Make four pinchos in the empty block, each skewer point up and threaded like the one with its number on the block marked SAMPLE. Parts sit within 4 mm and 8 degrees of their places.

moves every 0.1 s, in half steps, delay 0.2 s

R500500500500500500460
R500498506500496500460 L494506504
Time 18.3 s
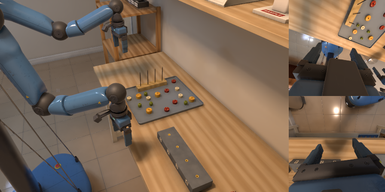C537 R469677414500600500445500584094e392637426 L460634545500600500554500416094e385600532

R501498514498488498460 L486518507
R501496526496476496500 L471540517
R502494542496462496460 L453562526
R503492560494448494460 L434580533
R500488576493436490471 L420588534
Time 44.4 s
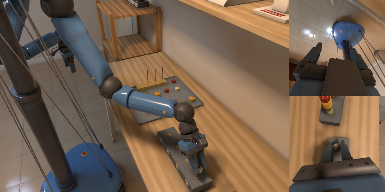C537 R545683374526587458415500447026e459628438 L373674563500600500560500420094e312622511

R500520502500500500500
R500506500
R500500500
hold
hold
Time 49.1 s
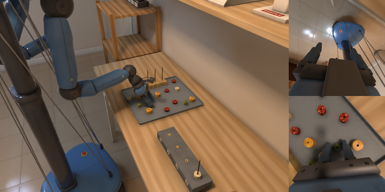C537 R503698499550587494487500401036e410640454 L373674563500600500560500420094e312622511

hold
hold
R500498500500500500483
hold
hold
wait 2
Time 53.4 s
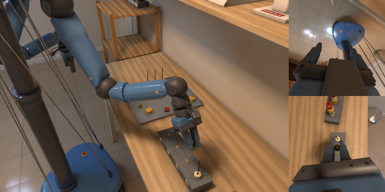C537 R540661381526587458415500447021e456630441 L373674563500600500560500420094e312622511

R510510487
R502512496
R500516500
R500522500
R500536498
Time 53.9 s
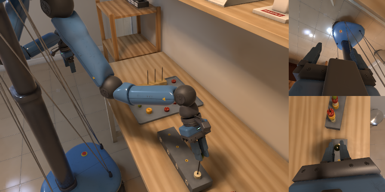C537 R545663374527587458415500447021e460627437 L373674563500600500560500420094e312622511

R500550498
R498556500
R498556502
R500554500
R500550500500500500513
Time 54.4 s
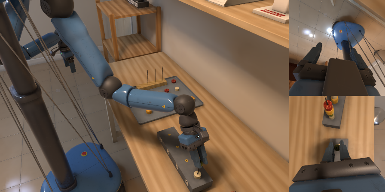C537 R545673374526587458415500447021e459628438 L373674563500600500560500420094e312622511

R500534500
R500518500
R500506500
hold
hold
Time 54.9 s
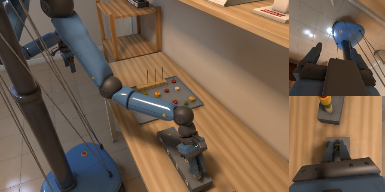C537 R545686374526587458415500447021e460628438 L373674563500600500560500420094e312622511

hold
hold
hold
R493490511
R485478526
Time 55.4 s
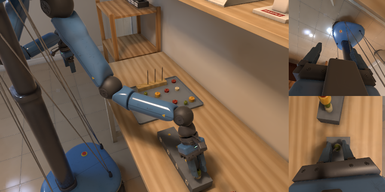C537 R545686374526587458415500447034e460628438 L373674563500600500560500420094e312622511

R471466551500498500500
R458458575500494500500
R449464600500486500500
R445472614500480500514
R443480620500480500500
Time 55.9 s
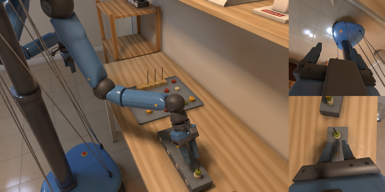C537 R537678387528586458417500444034e451633445 L373674563500600500560500420094e312622511

R442486622502482500500
R444492622502480500500
R444494622500476500500
R444498624500472500500
R446500626500470500500
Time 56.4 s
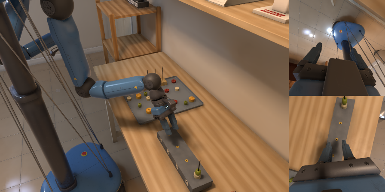C537 R523674417535586464428500431034e427640458 L373674563500600500560500420094e312622511

R446504626502466502500
R448510627502464502500
R450520627502460500500
R452530625502456500500
R459544618502458500500
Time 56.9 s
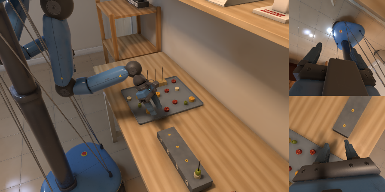C537 R507674455545586477454500411048e404639459 L373674563500600500560500420094e312622511

R467556607502462500500
R480564580502472500500
R494562550502484500500
R501548526502492500500
R503532510
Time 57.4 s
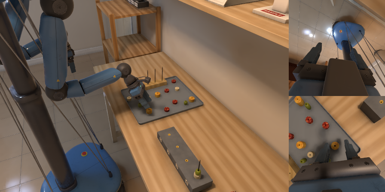C537 R498686480550586491484500401048e397637450 L373674563500600500560500420094e312622511

R504514502
hold
R500500500
hold
hold
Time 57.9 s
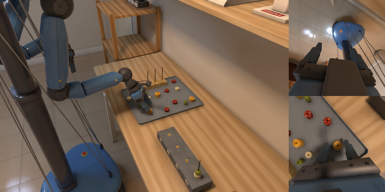C537 R498694484550586494487500401048e399638450 L373674563500600500560500420094e312622511

R500504500
R502510500
R502512498
R502510498
R502510500
R502510500
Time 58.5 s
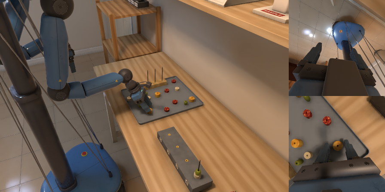C537 R499695484550587494487500401048e399638450 L373674563500600500560500420094e312622511

R502510498
R504510499
R504510499
R502508498
R500504500
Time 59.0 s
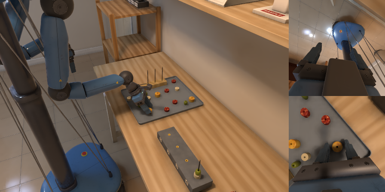C537 R499698483550587494487500401048e400638451 L373674563500600500560500420094e312622511

hold
R500500500
R500500500500500500482
hold
hold
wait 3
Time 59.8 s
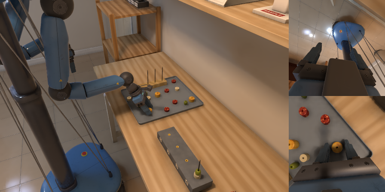C537 R500700483550586494487500401048e400638451 L373674563500600500560500420094e312622511

hold
hold
R500484498
R503466494
R508442481500506500500
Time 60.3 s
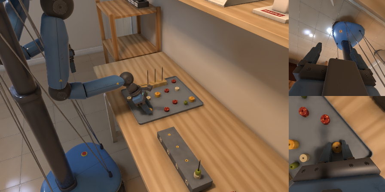C537 R500700483550587494487500401031e400638451 L373674563500600500560500420094e312622511

R513422459500514500500
R523420430500526500500
R532428403498536500500
R538438388498540500500
R541448380500542502500
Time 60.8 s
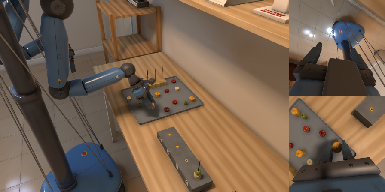C537 R504682471548587487473501404031e399638453 L373674563500600500560500420094e312622511

R541456378500542502500
R542460376498540500500
R542464374498538500500
R542466374498534500500
R544468374498530500500
